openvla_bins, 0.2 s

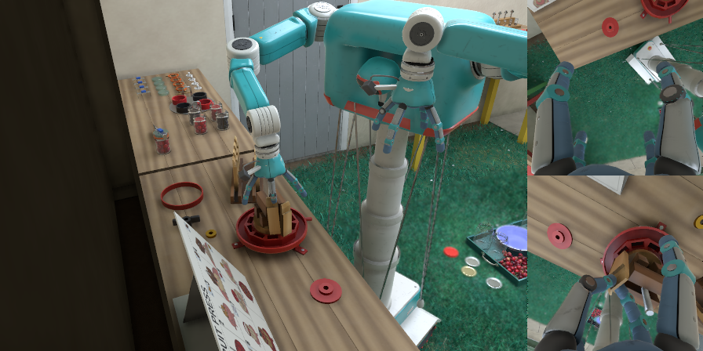R 26 59 1143, 13 88 45, -3 -45 89, 1, tips 0 -7 122, 76 0 122, 0 7 122, -79 0 120. L 295 -82 899, 3 85 52, -70 -35 61, 126, tips 0 73 123, 73 0 123, 0 -73 123, -73 0 123. Base. Camera 1664, -3 -85 -53

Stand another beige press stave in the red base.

128 132 130 120 122 138 0 128 128 128 128 128 128 128 128 128 128 128 128 128 128 128 128 128 128 255 128 128 128 128 128 128 128 128 128 128 128 128 128 128 128
